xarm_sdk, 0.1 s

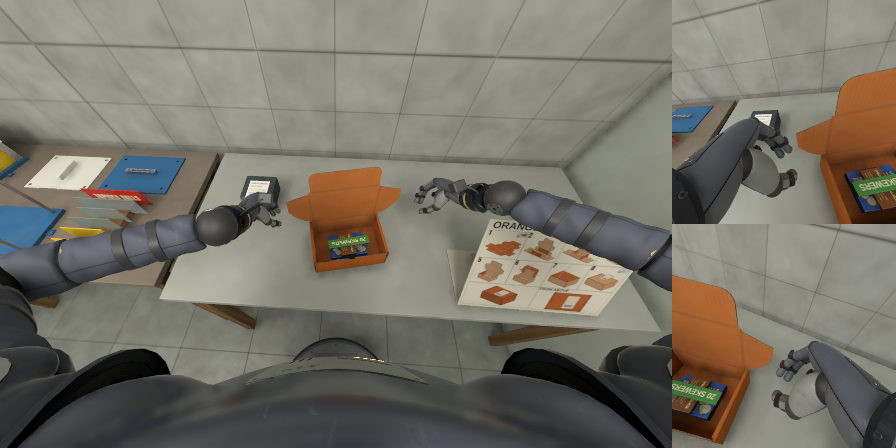R 530 -249 212, 1 43 -90, 100 3 2, 20, tips 15 31 123, 24 65 125, 6 66 125, -10 40 65, -21 39 59. L 486 167 219, 16 -41 -90, -94 -33 -2, 24, tips 15 -26 124, 24 -65 125, 6 -65 125, -10 -40 66, -21 -39 59. Base. Head 0 58. Camera 119 0 767, 53 0 -85, 0 -100 0
right.set_servo_cartesian([529.6, -249.0, 212.0, 178.4, -25.6, 92.7])
right.set_gripper_position(178)
right.move_thumb(15.4, 30.6, 123.4)
right.move_index(23.5, 65.3, 124.7)
right.move_middle(6.2, 66.2, 124.6)
right.move_ring(-10.1, 40.4, 65.4)
right.move_little(-21.3, 39.5, 59.0)
left.set_servo_cartesian([486.0, 166.8, 218.9, -178.8, -26.0, -71.1])
left.set_gripper_position(210)
left.move_thumb(15.0, -26.3, 124.1)
left.move_index(23.5, -64.8, 125.3)
left.move_middle(6.1, -65.3, 125.1)
left.move_ring(-9.9, -40.1, 65.9)
left.move_little(-21.2, -39.2, 59.5)
base.move(0.0, 0.0, 0.0)
head.move(-0.1, 57.9)

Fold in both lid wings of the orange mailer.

right.set_servo_cartesian([563.1, -240.6, 210.8, 178.9, -30.1, 89.7])
right.set_gripper_position(211)
right.move_thumb(15.1, 27.1, 124.3)
right.move_index(23.5, 64.9, 124.5)
right.move_middle(6.3, 66.7, 125.2)
right.move_ring(-10.2, 40.4, 65.9)
right.move_little(-20.8, 39.0, 59.4)
left.set_servo_cartesian([511.1, 169.9, 213.7, -179.4, -30.3, -70.1])
left.move_thumb(15.0, -28.2, 124.0)
left.move_index(23.5, -66.6, 125.2)
left.move_middle(6.1, -66.6, 125.0)
left.move_ring(-10.0, -40.2, 65.7)
left.move_little(-21.6, -39.2, 59.5)
